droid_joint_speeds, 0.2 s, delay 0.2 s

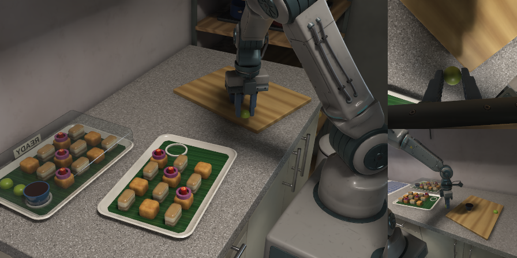R joints -47 30 -78 129 38 51 -6, 404 -112 66, 0 -1 -100, -75 -66 1, 28. Torso joints 518. Camera -81 850 682, 48 -70 -53, -83 -57 0

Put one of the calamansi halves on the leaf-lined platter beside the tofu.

[-0.79, 0.08, -0.17, 0.09, 0.11, 0.04, 0.53, 0.76, 0.003]
